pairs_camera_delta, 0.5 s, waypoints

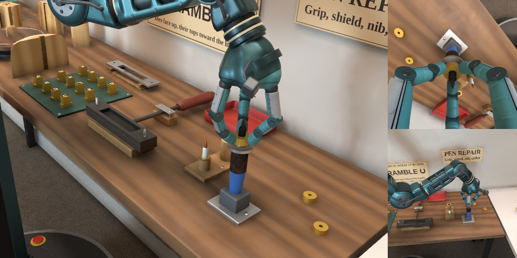R 79 7 727, -5 87 48, -81 -32 50, 23, tips 0 -20 151, 17 10 152, -17 10 152. Base. Camera 507, 5 -88 -48

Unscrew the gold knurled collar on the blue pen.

position x=+0 y=+0 z=+0 rotation rx=-0.6 ry=+11.3 rz=+6.0 grip=+5 thumb thumb_x=+0 thumb_y=-3 thumb_z=+0 index index_x=+1 index_y=+1 index_z=+0 middle middle_x=-2 middle_y=+2 middle_z=+0 | base forward=+0 left=+0 turn_left=+0.0
